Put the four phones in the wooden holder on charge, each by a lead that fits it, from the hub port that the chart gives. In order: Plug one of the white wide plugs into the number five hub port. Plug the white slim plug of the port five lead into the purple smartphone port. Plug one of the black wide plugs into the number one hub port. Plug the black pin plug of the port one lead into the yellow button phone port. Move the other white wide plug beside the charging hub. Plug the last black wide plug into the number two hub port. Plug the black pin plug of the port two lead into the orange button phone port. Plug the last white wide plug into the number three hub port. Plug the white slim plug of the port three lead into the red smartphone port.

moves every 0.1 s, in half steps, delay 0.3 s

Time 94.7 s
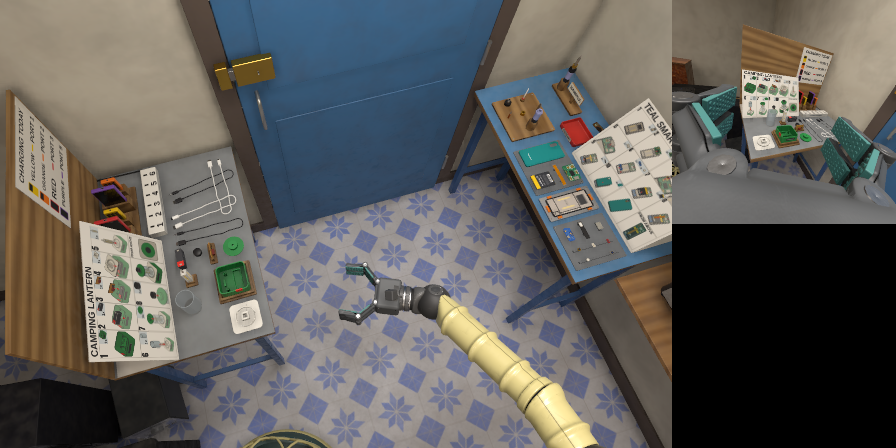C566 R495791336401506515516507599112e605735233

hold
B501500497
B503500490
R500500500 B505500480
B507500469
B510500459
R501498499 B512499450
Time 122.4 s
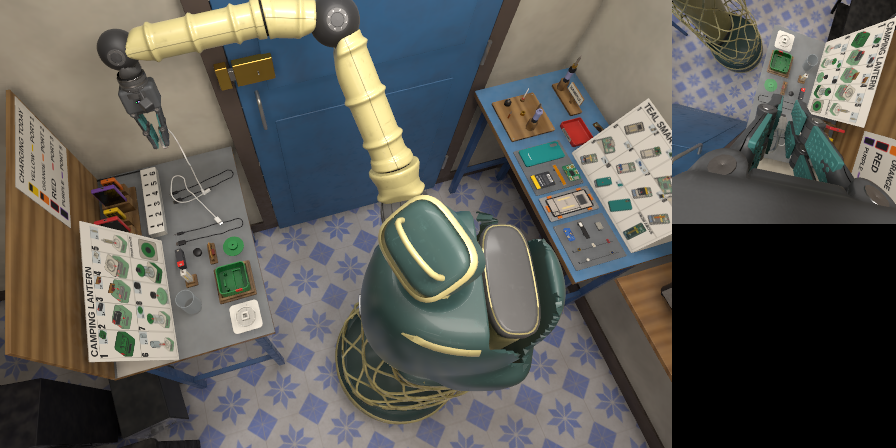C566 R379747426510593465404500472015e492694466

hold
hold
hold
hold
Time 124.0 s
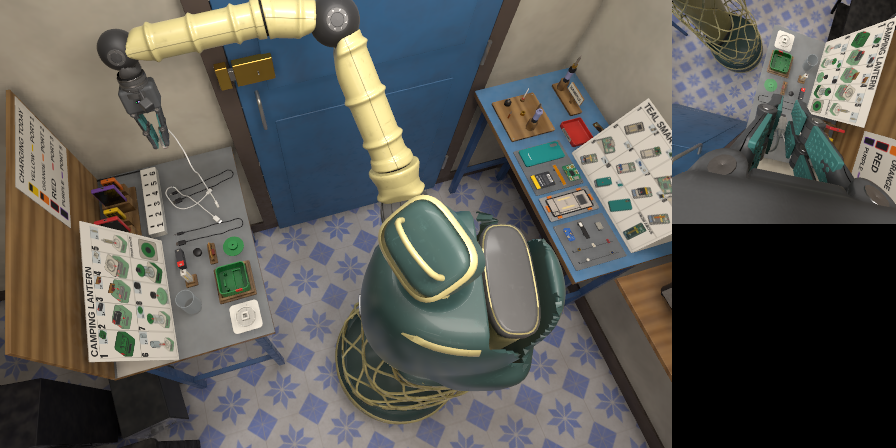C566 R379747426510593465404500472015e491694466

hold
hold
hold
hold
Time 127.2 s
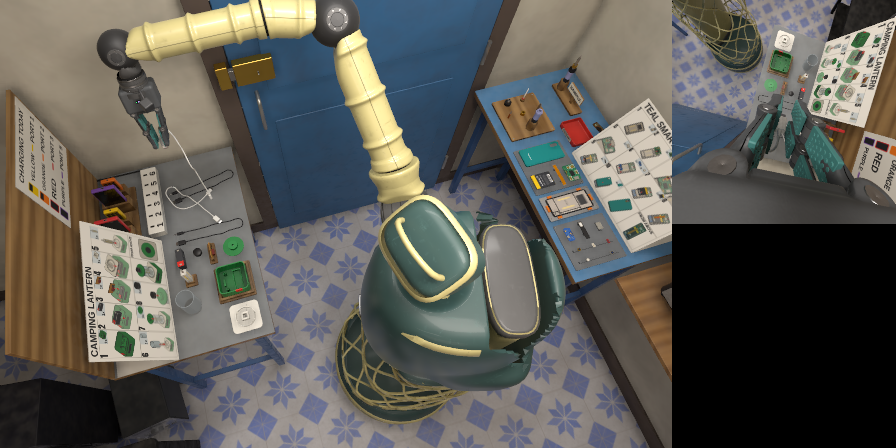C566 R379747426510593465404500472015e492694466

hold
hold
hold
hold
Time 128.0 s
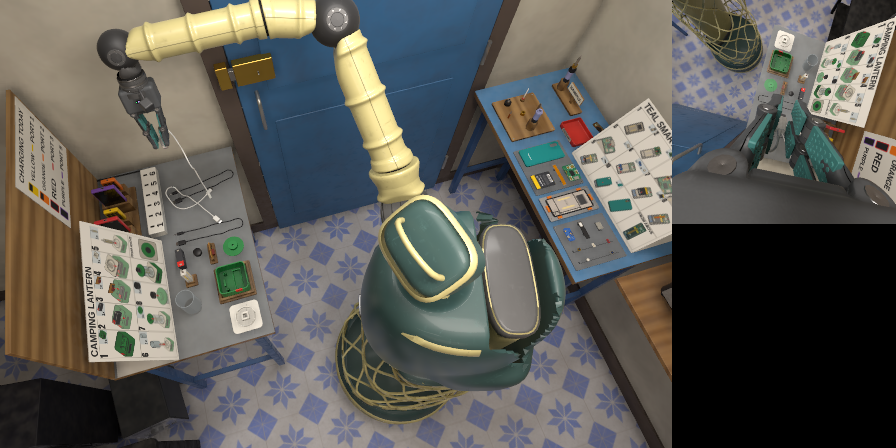C566 R379747426510593465404500472015e492694466

R503498497
R506500497
R513502495
R524504492e519502515
R541506489e533502520
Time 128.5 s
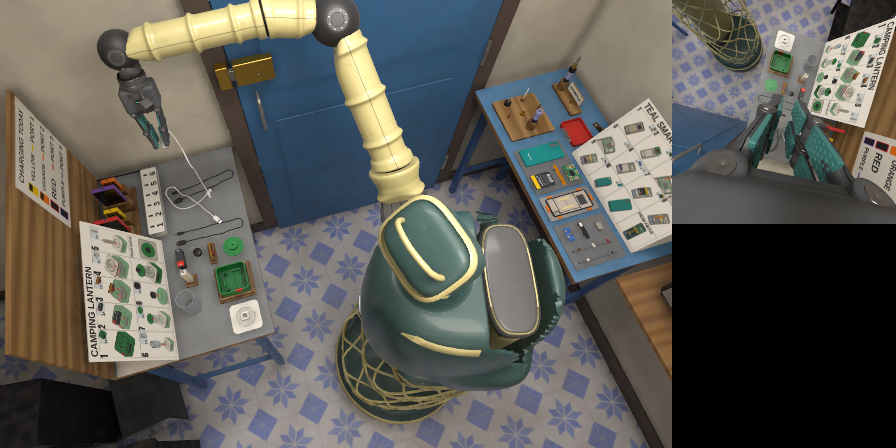C566 R379747425510593465404500472015e492694466

R556512484e544500523
R565520481e552502527
R565530481e550504526
R552546486503498500500e537508522
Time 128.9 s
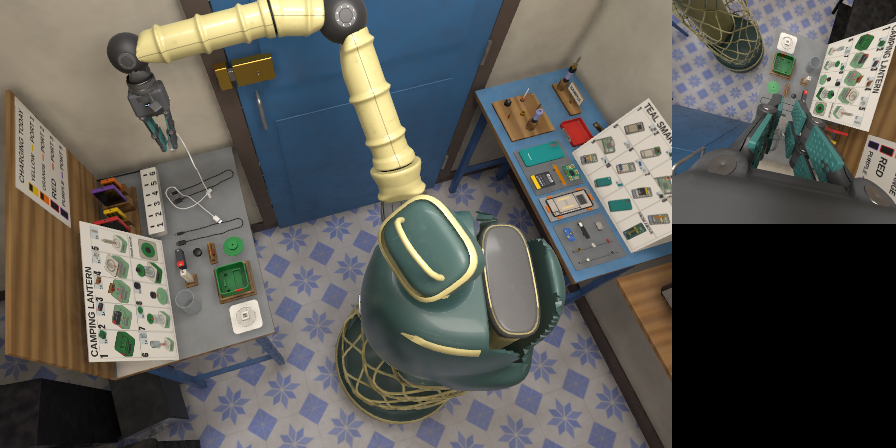C566 R386748424510593465404500472015e496694469

R534560491e522512521
R515570495503500500500e505512515
R500578500506500500500e490510507
R483576506509500503500e476508499
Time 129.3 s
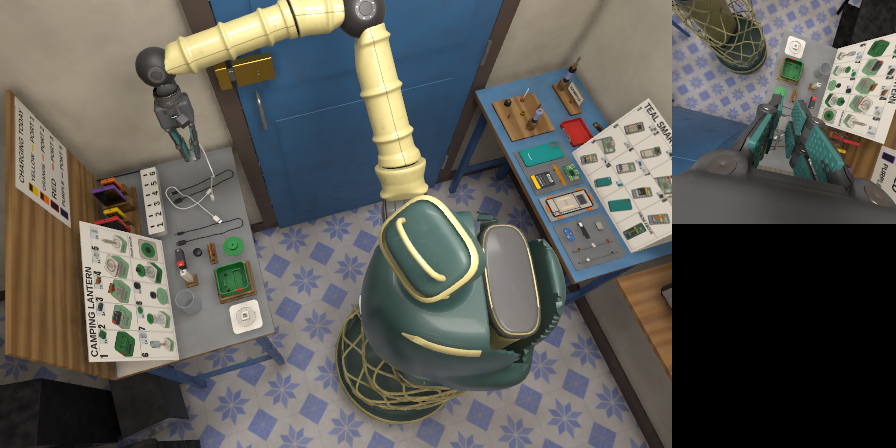C566 R399758420509594467404499471015e507696476

R468570511513500504500e466502490
R454564517514500505500
R442558520514500505500
R437554523517502505500
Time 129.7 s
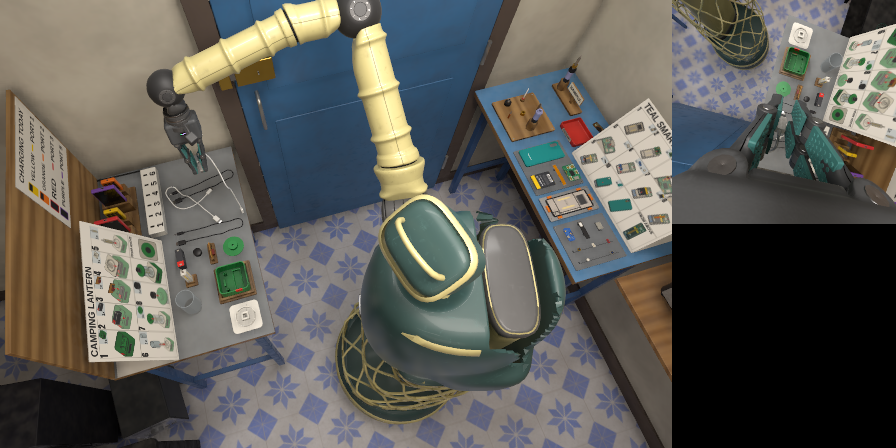C566 R397773421509595471404500471015e505698476

R433552524519502507500e441500466
R433552524519500507500e440504468
R433552524519500507500e438506466
R431552526517500508500
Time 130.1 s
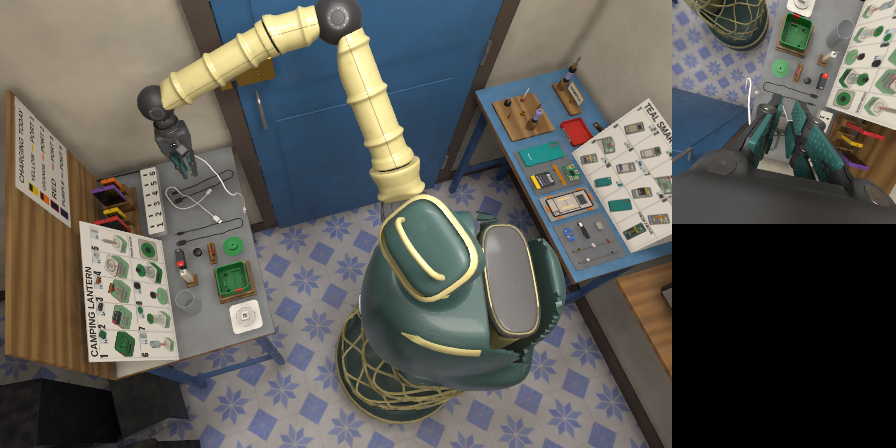C566 R384786426506598482404501472015e493697471

R431552526517500508500
R433552527519500507500
R433552527519500507500e437518462
R431554529517500505500
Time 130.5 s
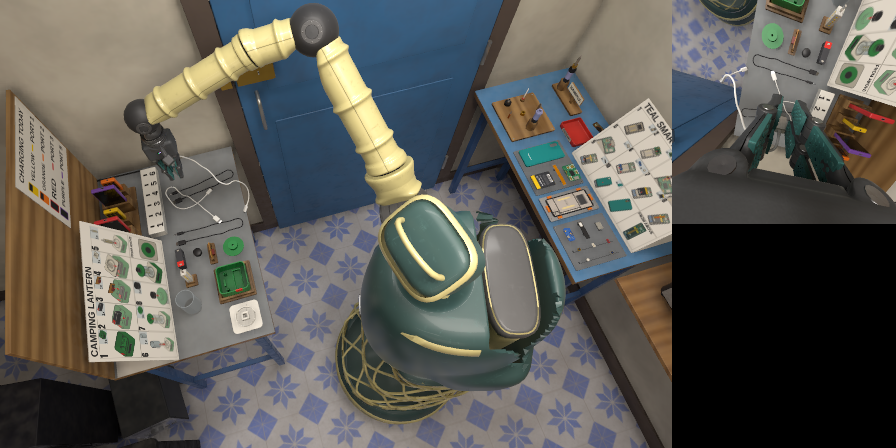C566 R368799432502600495404500472015e476699461

R433554530516500507500
R433552530516500507500
R431552529517500508500e438532463
R433552527519500507500e438536463
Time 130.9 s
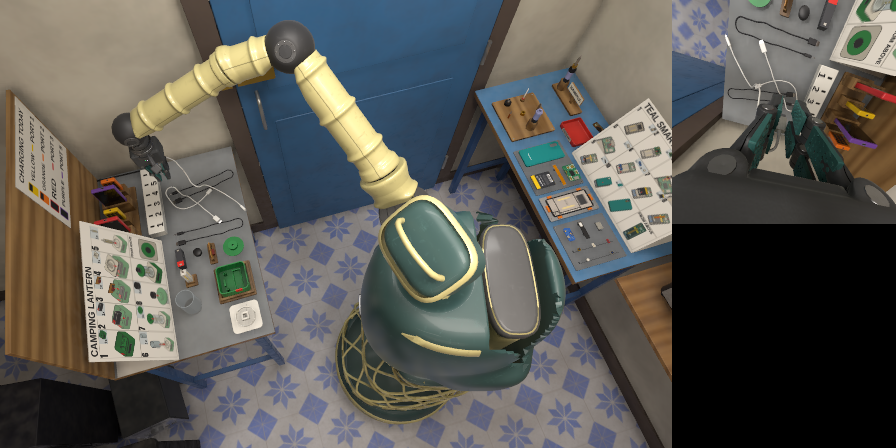C566 R353811439499600507404501472015e462704453

R431554529519500507500e440540462
R433554527516500507500
R434554528516500507500
R440554526514500505500
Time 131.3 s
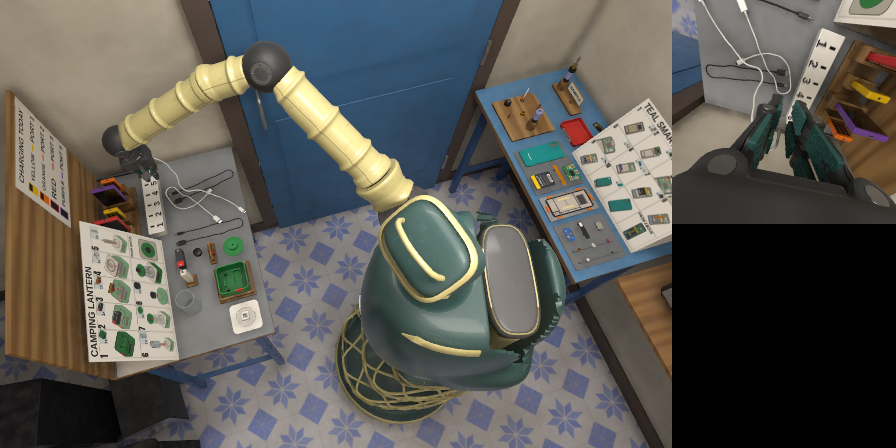C566 R339822445495598520404501472015e449713445

R444554521511500505500
R454548517509500505500
R466540512e471540489
R479524508503498503500e483528498
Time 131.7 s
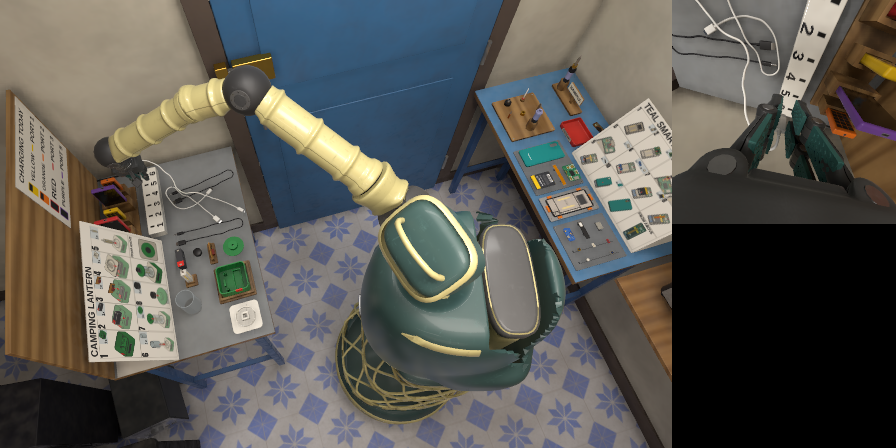C566 R327833450493596528404501472015e439721439

R489514503e490516499
R494504500501500501500e496508499
R499500499
hold
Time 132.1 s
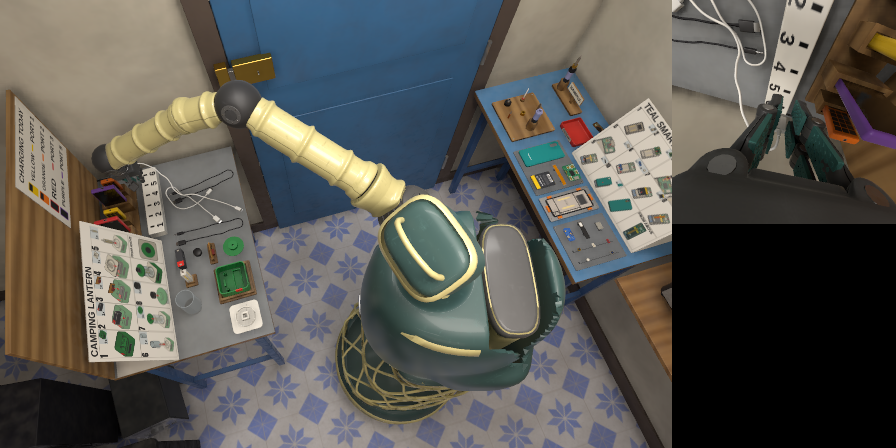C566 R321841453491595531404500472015e432730436

hold
hold
hold
hold
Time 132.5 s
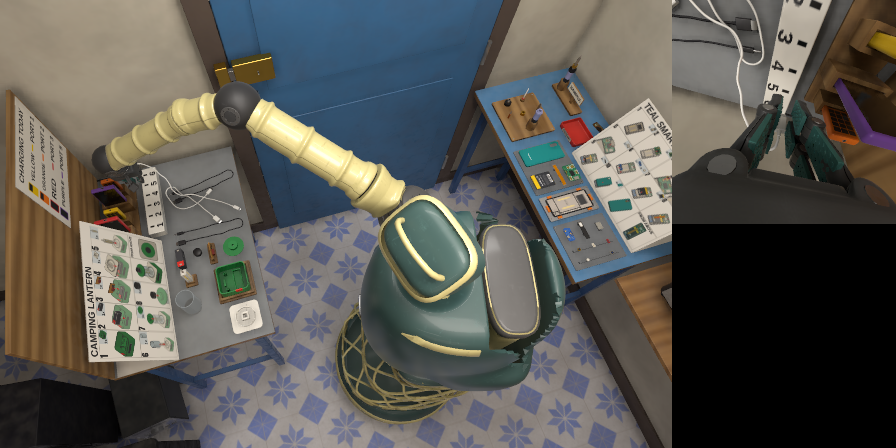C566 R320842453491595531404500472015e432731436

R500510500
R500522500
R500532500
R501536499
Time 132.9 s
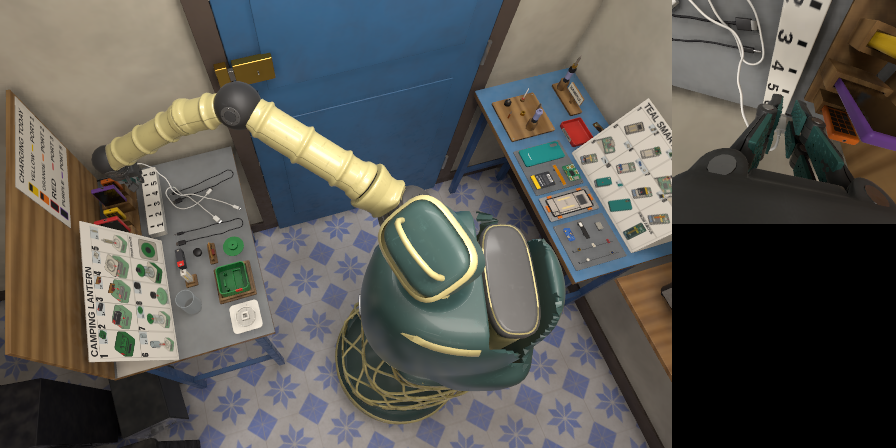C566 R320842453491595531404500472015e432731436

R501538499
R501536499
R501532499
R501528499e493518504
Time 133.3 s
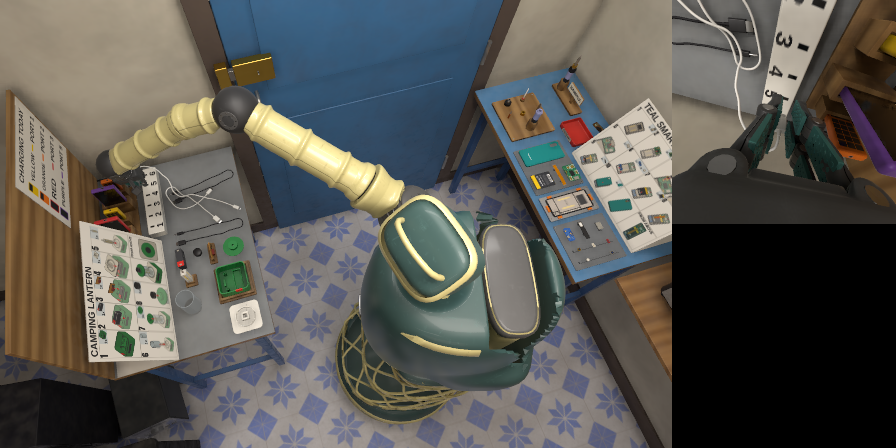C566 R320849453491595531404500472015e430734436

R500520500
R500514500
R501512499
R501512499
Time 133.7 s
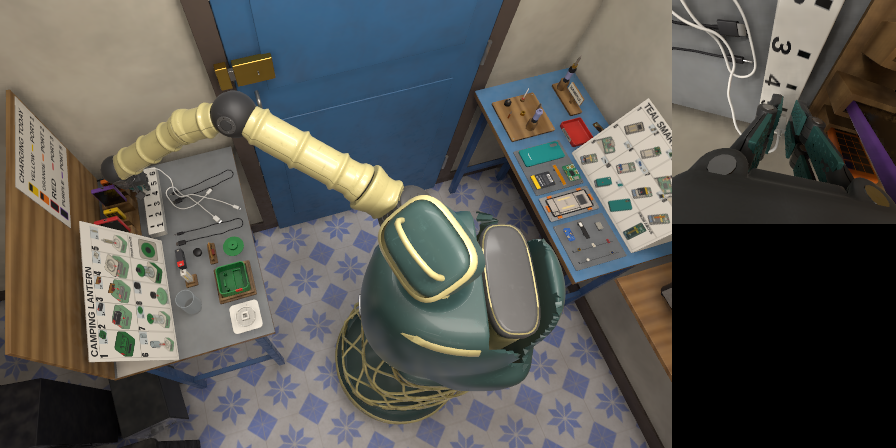C566 R320856453491594531404500472015e428739436

R501510499
R500508500
R500508500
hold
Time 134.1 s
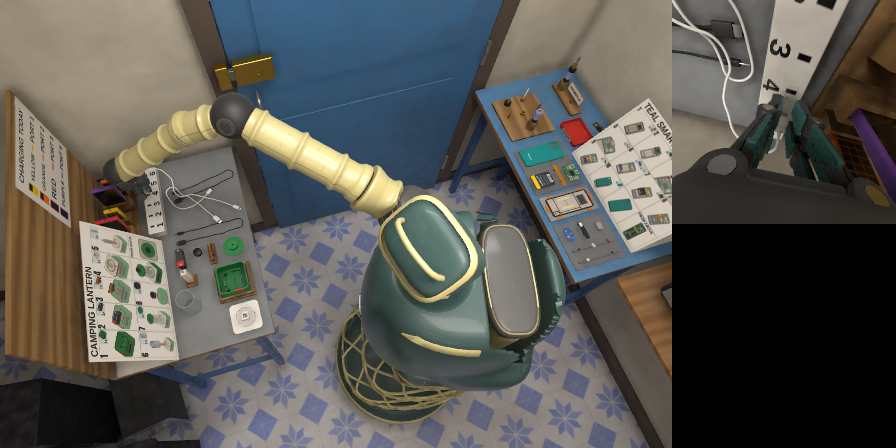C566 R320859453491594531404500472015e427740435

hold
R501510501
R501516501
R501520501
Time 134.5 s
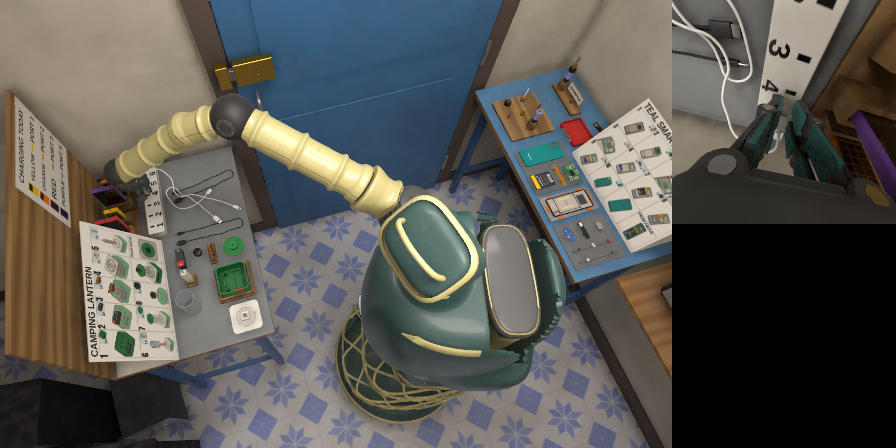C566 R320859453490594532404500472015e427740435

R501522501
R501522501
R501514501
R501508501
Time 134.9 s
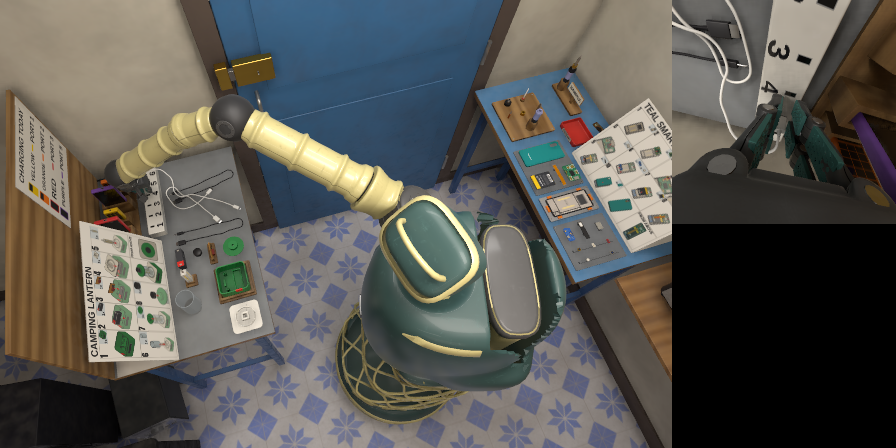C566 R320860453490594532404499472015e427741435

R501502501
R501494501
R501490501
hold
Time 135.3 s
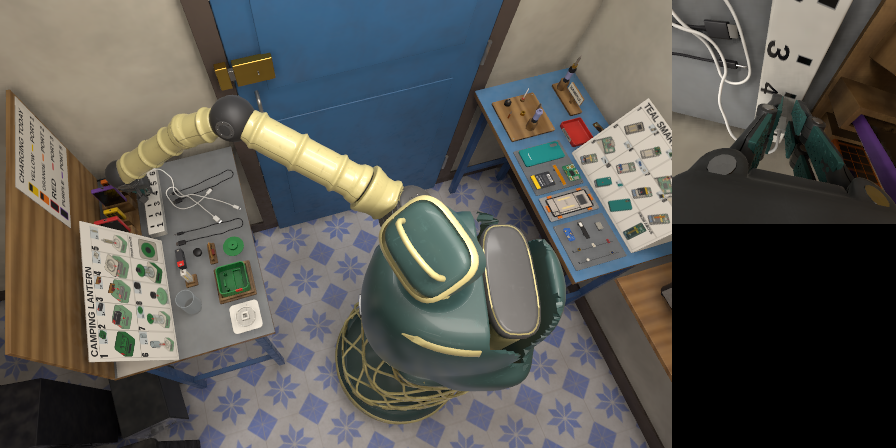C566 R320861453490594532404499472015e426741434

R501490499
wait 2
R501490499503502500515
R501490499503502500512
R501492499
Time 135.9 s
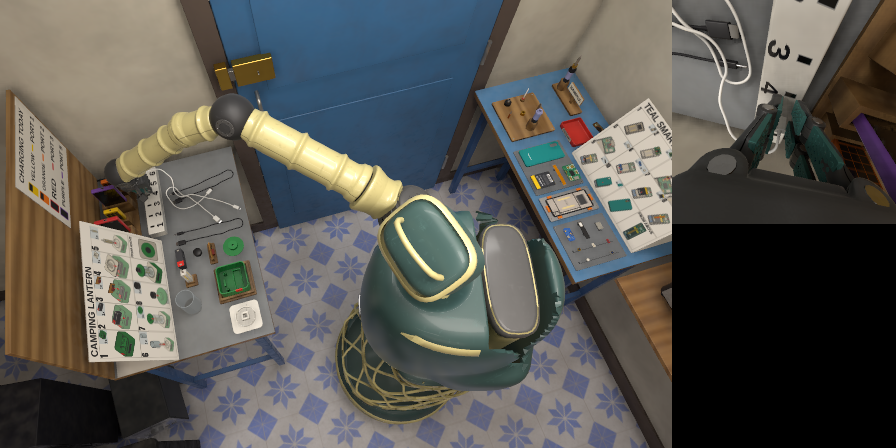C566 R320861453491595531404500472015e427741435

hold
R500492500499498499500
R504474498496496499500
R513448495493494499500e525472529
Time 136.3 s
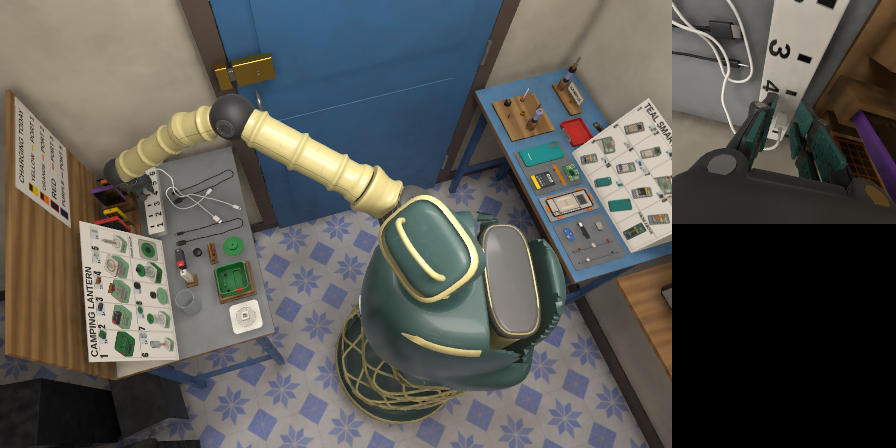C566 R320859453491594532404500473027e427740435

R524428492487492496500e539460546
R542420490480486492500e555454564
R565424490470480488500
R585442487466474484500
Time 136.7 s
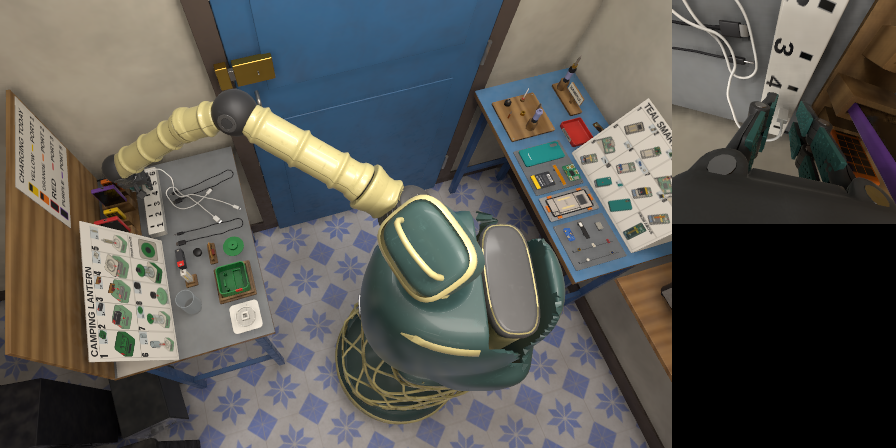C566 R321854453491595529405500470027e430737438

R597460485463472481500e580490601
R606482482463472478500e573512600
R609498485463470475500
R609510485463470473507
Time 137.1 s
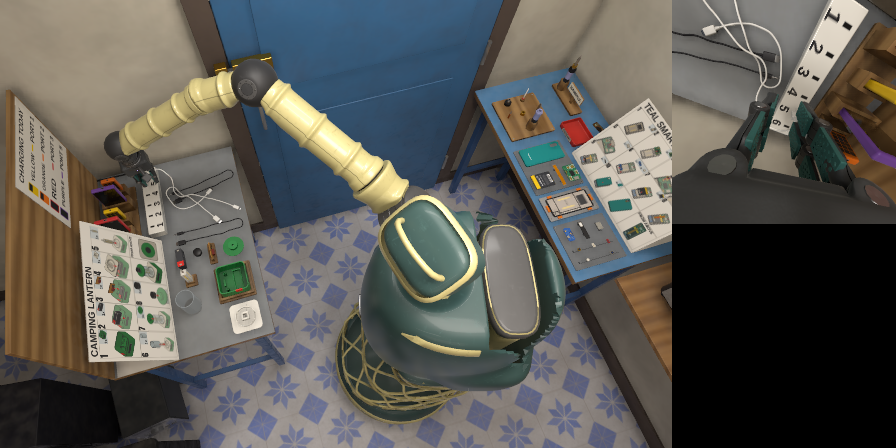C566 R334839451495599509410500457027e444728454

R607520483465472473500e541540564
R606528482468472470500e531546554
R606536485470470468500e518548542
R603542485471470467500e506548531
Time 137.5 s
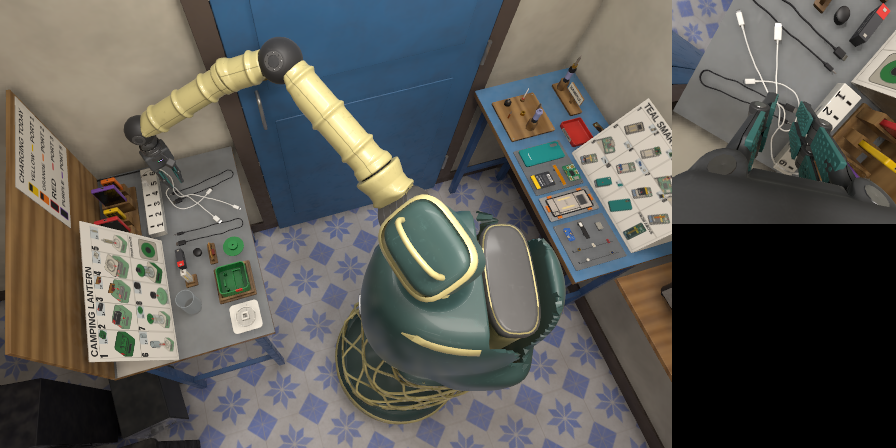C566 R357837447512598484421500438027e458731473

R599550483472472465500e496550521
R590552484475474465500e486550512
R576550487479476469500
R556542490485480475500
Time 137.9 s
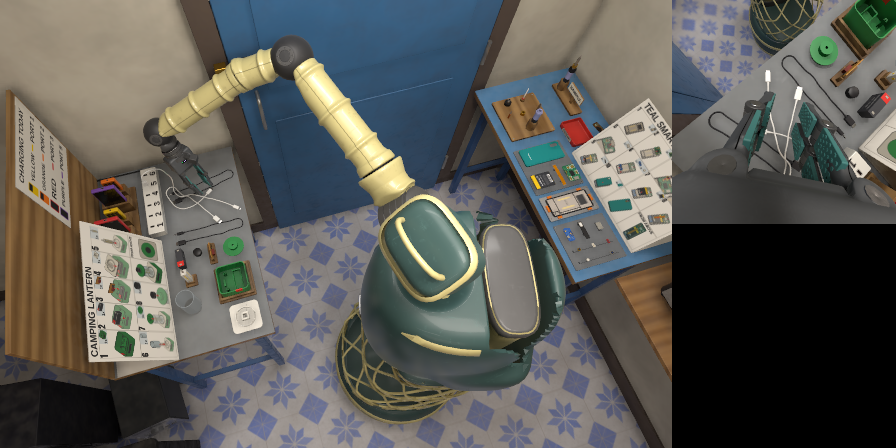C566 R379844444537588469436500423034e463740482

R538534492488486480500
R522524494494490486500
R510514496497494492500
R504506496
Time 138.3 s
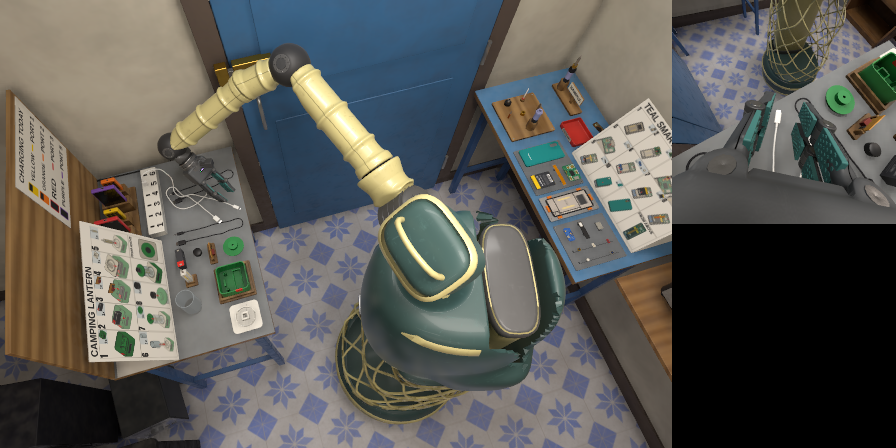C566 R395854442560572466451500413034e460749484

R503502497
hold
hold
hold
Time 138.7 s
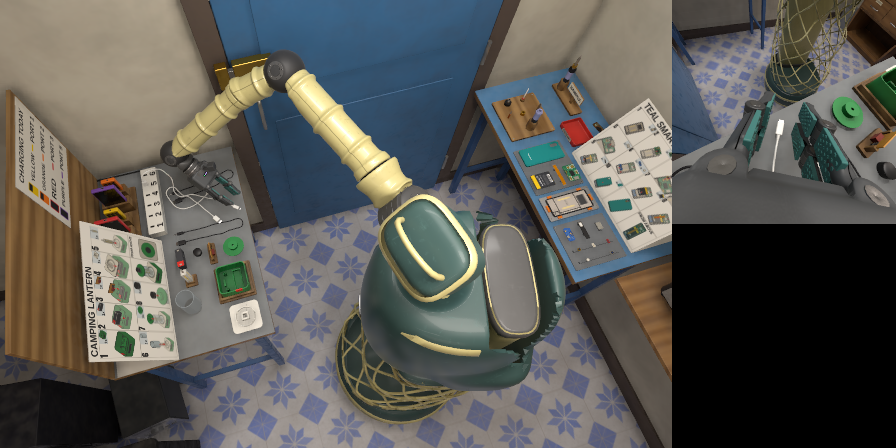C566 R398858441566567467455500411034e456752482

R503504497500498500497
R507512493
R508520491
R508526491500498500500
R507530493e490520499
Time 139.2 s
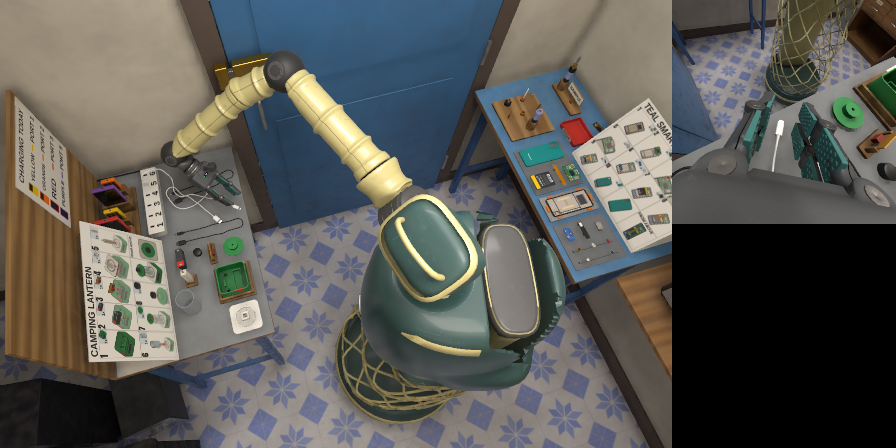C566 R398859441567567467456500410031e456752482

R506532494e493522502
R504526498500500500500
R504520498
R501512499
